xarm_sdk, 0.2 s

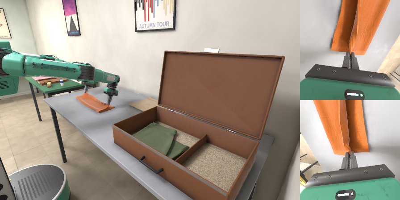R 671 -214 856, -38 -1 -92, 92 -3 -38, 4. L 685 238 857, -38 0 -92, -92 -4 38, 4. Base. Camera 27 -1348 1345, 66 66 -35, 70 -71 -1
right.set_servo_cartesian([671.0, -214.0, 855.8, -157.5, 1.1, 88.8])
right.set_gripper_position(35)
left.set_servo_cartesian([684.6, 237.5, 857.0, 157.6, 1.1, -87.7])
left.set_gripper_position(32)
base.move(0.0, 0.0, 0.0)

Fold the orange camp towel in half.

right.set_servo_cartesian([681.5, -213.2, 840.1, -155.9, 1.3, 88.6])
right.set_gripper_position(50)
left.set_servo_cartesian([695.1, 235.9, 841.1, 155.9, 1.7, -87.3])
left.set_gripper_position(0)
base.move(-0.1, -0.2, 0.0)
